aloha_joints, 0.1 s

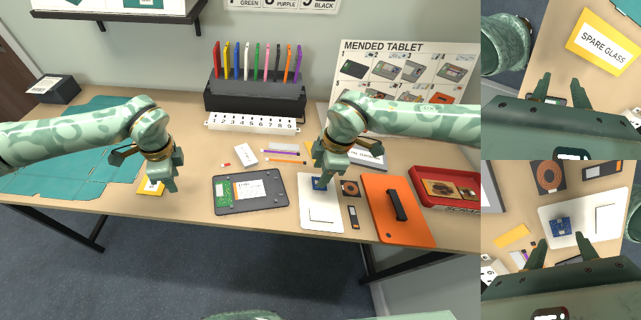R joints 89 51 -100 106 -127 90 130, 465 -251 60, 0 0 -100, -99 17 0, 56. L joints 84 37 -91 104 -134 100 131, 465 149 71, 1 -1 -100, 100 6 1, 40. Torso joints 306. Base. Head -4 52. Camera 154 -6 535, 62 -5 -78, -7 -100 0
[1.469, 0.644, -1.591, 1.821, -2.346, 1.738, 2.291, 0.36, 1.559, 0.892, -1.739, 1.849, -2.221, 1.571, 2.267, 0.51, 0.306, 0.000, 0.000, 0.000, -0.074, 0.899]

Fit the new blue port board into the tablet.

[1.469, 0.644, -1.591, 1.821, -2.346, 1.739, 2.291, 0.36, 1.556, 0.902, -1.737, 1.847, -2.220, 1.569, 2.265, 0.51, 0.306, 0.000, 0.000, 0.000, -0.073, 0.900]
